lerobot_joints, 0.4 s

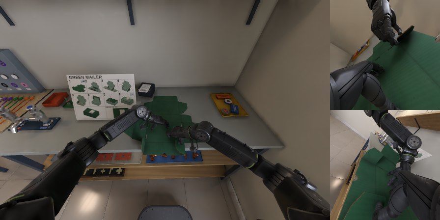R joints 31 41 -52 112 57 -50 -11, 449 -50 41, 8 17 -98, 46 87 19, 30, tips 16 11 91, 12 71 92, 5 36 63, -8 34 55, -18 33 50. L joints 49 23 -59 74 78 -61 -47, 544 30 12, 2 -3 -100, -17 99 -3, 81, tips 11 13 102, 18 -89 104, 4 -93 105, -10 -90 102, -23 -87 86. Torso joints 781. Base. Head 0 45. Camera 131 0 594, 71 0 -70, 0 -100 0
{"right_j1.pos": 31.0, "right_j2.pos": 40.6, "right_j3.pos": -52.2, "right_j4.pos": 112.3, "right_j5.pos": 57.2, "right_j6.pos": -50.4, "right_j7.pos": -10.8, "right_grip.pos": 38, "right_thumb_x.pos": 16.5, "right_thumb_y.pos": 10.5, "right_thumb_z.pos": 91.2, "right_index_x.pos": 12.4, "right_index_y.pos": 70.5, "right_index_z.pos": 92.2, "right_middle_x.pos": 5.1, "right_middle_y.pos": 36.4, "right_middle_z.pos": 62.6, "right_ring_x.pos": -8.2, "right_ring_y.pos": 33.8, "right_ring_z.pos": 55.4, "right_little_x.pos": -18.1, "right_little_y.pos": 32.8, "right_little_z.pos": 49.7, "left_j1.pos": 49.4, "left_j2.pos": 22.9, "left_j3.pos": -59.0, "left_j4.pos": 74.3, "left_j5.pos": 77.9, "left_j6.pos": -60.8, "left_j7.pos": -46.8, "left_grip.pos": 100, "left_thumb_x.pos": 11.0, "left_thumb_y.pos": 12.5, "left_thumb_z.pos": 101.9, "left_index_x.pos": 17.6, "left_index_y.pos": -89.0, "left_index_z.pos": 103.8, "left_middle_x.pos": 3.8, "left_middle_y.pos": -93.5, "left_middle_z.pos": 104.8, "left_ring_x.pos": -10.4, "left_ring_y.pos": -89.9, "left_ring_z.pos": 102.2, "left_little_x.pos": -23.3, "left_little_y.pos": -87.0, "left_little_z.pos": 86.2, "t1.pos": 780.6, "forward.pos": 0.0, "left.pos": 0.0, "turn_left.pos": 0.0, "pan.pos": -0.3, "tilt.pos": 44.9}

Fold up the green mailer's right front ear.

{"right_j1.pos": 29.4, "right_j2.pos": 37.4, "right_j3.pos": -54.1, "right_j4.pos": 108.0, "right_j5.pos": 54.3, "right_j6.pos": -47.4, "right_j7.pos": -12.1, "right_grip.pos": 42, "right_thumb_x.pos": 13.0, "right_thumb_y.pos": 7.1, "right_thumb_z.pos": 92.3, "right_index_x.pos": 12.8, "right_index_y.pos": 70.1, "right_index_z.pos": 91.8, "right_middle_x.pos": 5.1, "right_middle_y.pos": 36.4, "right_middle_z.pos": 62.7, "right_ring_x.pos": -8.2, "right_ring_y.pos": 33.8, "right_ring_z.pos": 55.6, "right_little_x.pos": -17.9, "right_little_y.pos": 32.7, "right_little_z.pos": 49.7, "left_j1.pos": 48.6, "left_j2.pos": 22.2, "left_j3.pos": -59.1, "left_j4.pos": 72.4, "left_j5.pos": 78.3, "left_j6.pos": -60.1, "left_j7.pos": -48.2, "left_grip.pos": 94, "left_thumb_x.pos": 16.6, "left_thumb_y.pos": 6.6, "left_thumb_z.pos": 102.8, "left_index_x.pos": 17.7, "left_index_y.pos": -89.0, "left_index_z.pos": 103.8, "left_middle_x.pos": 2.8, "left_middle_y.pos": -88.2, "left_middle_z.pos": 105.7, "left_ring_x.pos": -10.2, "left_ring_y.pos": -90.4, "left_ring_z.pos": 101.7, "left_little_x.pos": -23.5, "left_little_y.pos": -87.5, "left_little_z.pos": 85.9, "t1.pos": 779.8, "forward.pos": 0.0, "left.pos": -0.2, "turn_left.pos": 0.0, "pan.pos": -0.3, "tilt.pos": 44.8}
